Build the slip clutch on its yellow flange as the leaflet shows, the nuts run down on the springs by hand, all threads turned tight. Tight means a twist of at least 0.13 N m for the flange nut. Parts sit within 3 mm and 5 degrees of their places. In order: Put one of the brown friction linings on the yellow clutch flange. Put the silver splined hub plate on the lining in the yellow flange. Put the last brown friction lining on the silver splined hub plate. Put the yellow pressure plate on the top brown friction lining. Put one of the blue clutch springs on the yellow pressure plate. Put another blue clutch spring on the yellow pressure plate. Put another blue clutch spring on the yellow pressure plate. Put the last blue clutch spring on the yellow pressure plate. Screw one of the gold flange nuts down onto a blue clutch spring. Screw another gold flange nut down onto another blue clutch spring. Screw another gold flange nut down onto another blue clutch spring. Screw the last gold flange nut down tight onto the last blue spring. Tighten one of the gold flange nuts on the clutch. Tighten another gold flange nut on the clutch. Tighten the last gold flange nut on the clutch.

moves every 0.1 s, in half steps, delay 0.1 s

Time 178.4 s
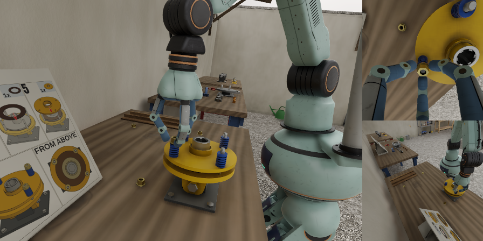C517 R501545362500600500598500480023t500480646i517510646m483510646e558431406

Rt500504500m504498500
Rt500504500i497498500m503498500
Ri497498500
Rt500501499i498499499m503498498
Rt500505497i493496496m508495495
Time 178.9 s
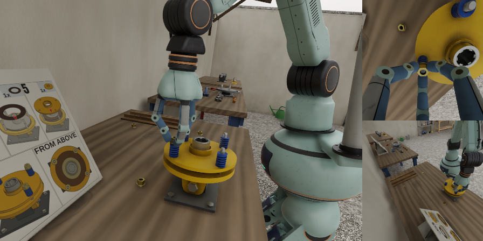C517 R501545362500600500598500480014t500485646i514508646m488507646e558431406

Rt500509495i488493493m513493492
R500500500500526500500m512493493
R500500500500572500500
R500500500500604500500
R500498500500612500500
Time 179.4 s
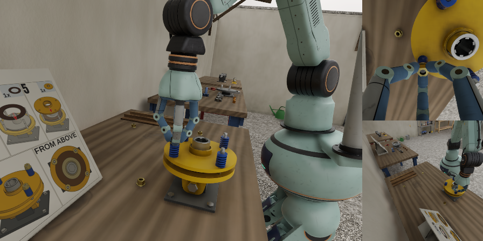C517 R501545362500600500578500438012t500486645i513507645m489507645e558431406

R500498500502614500500
R500500500502616500500
R500500500500616502500
R500500500500616502500
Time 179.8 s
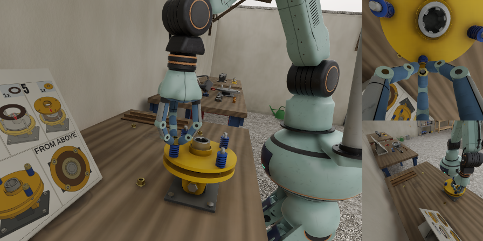C517 R501545362500600500503500400012t500486646i513507645m489507645e558431406

R502500500500614500500
R502500500500616500500
R500500500500616500500
R500500498500614500500
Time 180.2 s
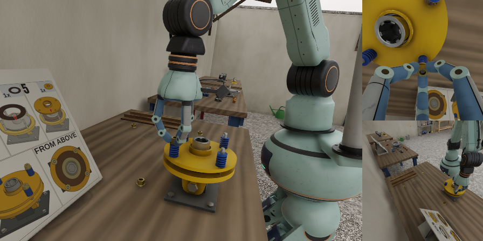C517 R501545362500600500419500442012t500486646i513507645m489507645e558431406

R500500498500616500500
R500500498500614500500
R500500498502612500500
R500500498502616502500t500509496i489496494m510493494
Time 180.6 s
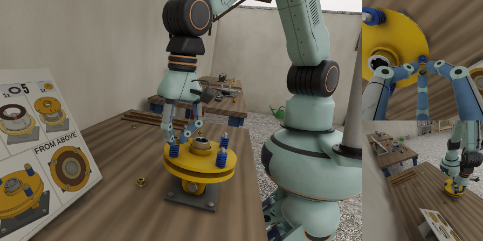C517 R501545363500600500401500514012t500486646i513507645m489506645e558432406

R500500498500616502500
R500498498500614502500
R500498498500614500500
R500500498500614500500
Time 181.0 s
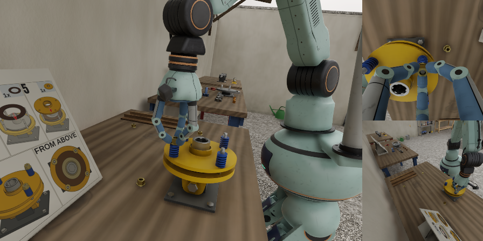C517 R501545362500600500448500585012t500486645i512508645m488507646e558432406

R498500500500614502500
R498500500500614502500
R500500498500614502500
R500500498500616500500i490493495m512493494
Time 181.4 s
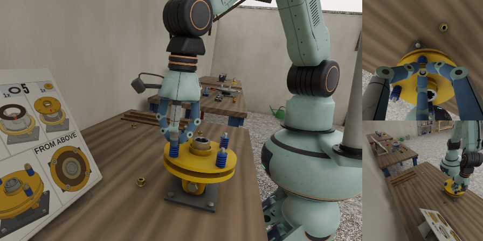C517 R501545362500600500531500595012t500486645i512508645m488507646e558432406

R498500500500590500500
R498500500500542500500
hold
hold
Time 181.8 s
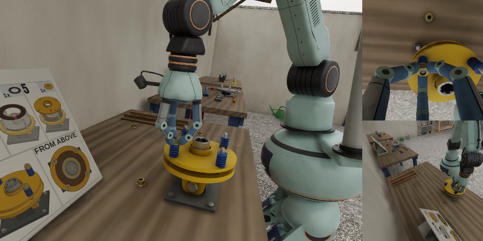C517 R501545362500600500567500575013t500486646i513508646m488507646e558432406

Rt500506497i492495495m509494495
Rt500502499i497498499m503498499
Rt500499500i501501500m499501500
Rt500497500i503502500m497502500
R500500500t500496500
Rt500497500i502501500
hold
Rt500499500i501500500m498501500
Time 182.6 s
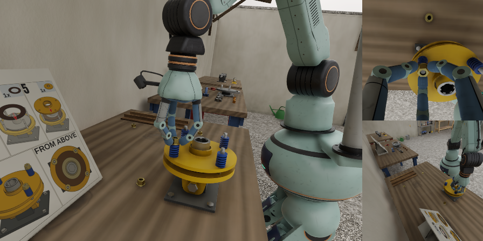C517 R501545362500600500566500575020t500482646i516510646m485509646e558432406

R500500500500492500500t500498501i502500501
R500500500500452500500m498501501
R500500500500408500500i501501501
R500500500500388500500i501501500
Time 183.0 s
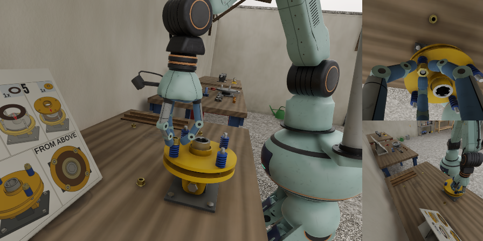C517 R501545362500600500536500593024t500480647i517510647m483510647e558432406

R500500500500386500500
R500500500500386500500
R500500500500384498500
R500500500500386498500
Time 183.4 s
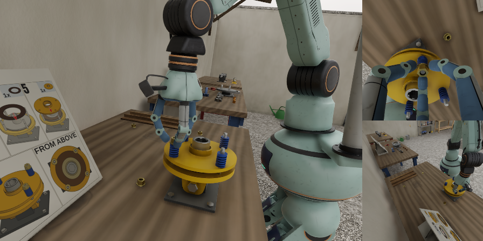C517 R501545362500600500451500587024t500480647i518510646m483510647e558432406

R500500500500386500500
R500500500498386500500
R500500500498384498500
R498500500500384498500
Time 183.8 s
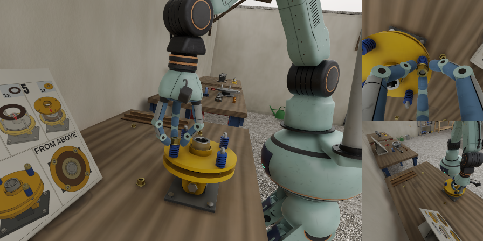C517 R501545362500600500402500519024t500480647i518510646m483510647e558431406

R500500500500386500500
R500500500500384500500
R500500500500386500500
R500500500500386498500
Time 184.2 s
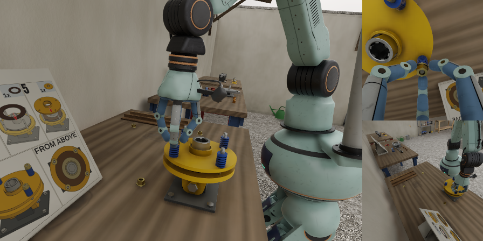C517 R501545362500600500422500437024t500480647i518510646m483510647e558432406

R500500500500384498500
R500500500500386500500
R500500500500386500500
R500500500500386500500
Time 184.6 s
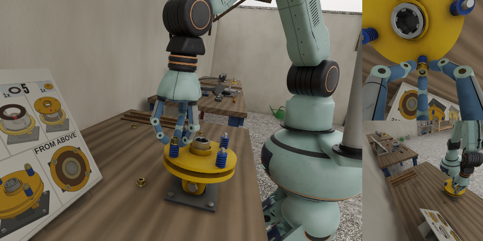C517 R501545362500600500498500400024t500480647i518510646m483510647e558432406

R500500500500384498500
R500500500500386498500
R500500500498384500500
R500500500498386500500
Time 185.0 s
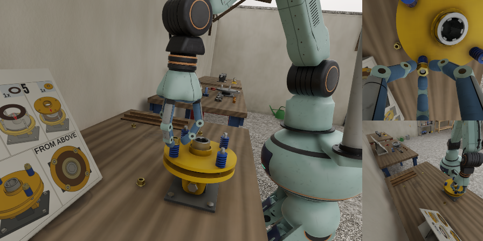C517 R501545362500600500576500435024t500480647i518510646m483510647e558432406

R500500500500394500500
R500500500500432500500
hold
R500500500500498500500
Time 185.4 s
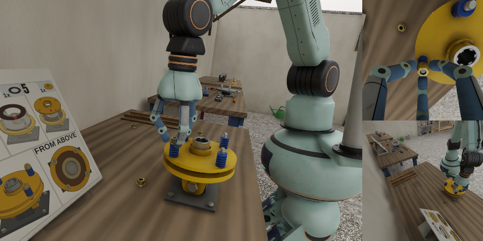C517 R501545362500600500598500480024t500480647i518510646m483510647e558431406

hold
Rt500505500i495497500m505497500
Ri491495500
Rt500505500i496498500m505497499
Rt500505500i500499500m505497500
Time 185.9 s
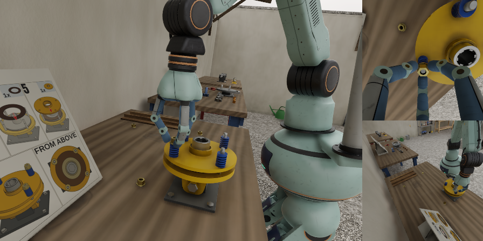C517 R501545362500600500598500480016t500484647i514508647m486508647e558432406

Rt500506498i492495496m508495496
Rt500517490i476486484m522487485
R500502500500508500500t500523485i468482476m529483476
R500500500500548500500i470483477m528484478
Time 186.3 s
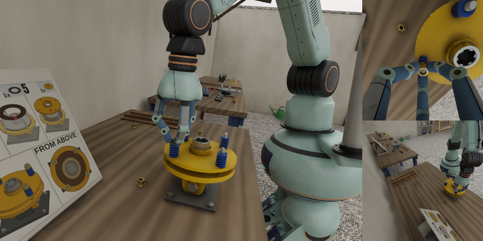C517 R501545362500600500596500473010t500487646i512507646m490506646e558432406

R500500500500590500500t500523485i470483476m528484477
R500500500500608500500
R500500500502614502500t500526482i467481471m531482472
R500500500502616502500t500529479i464480467m534480468
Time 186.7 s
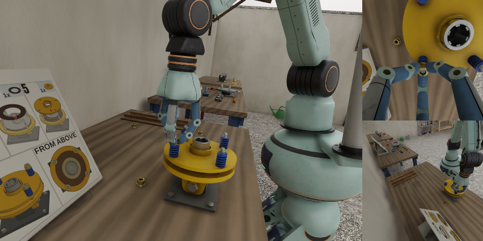C517 R501545362500600500555500417009t500487646i512507646m490506646e558432406

R500500500500614502500t500530478i463479465m536479466
R500500500500614502500
R500500498500614500500
R500500498500614500500
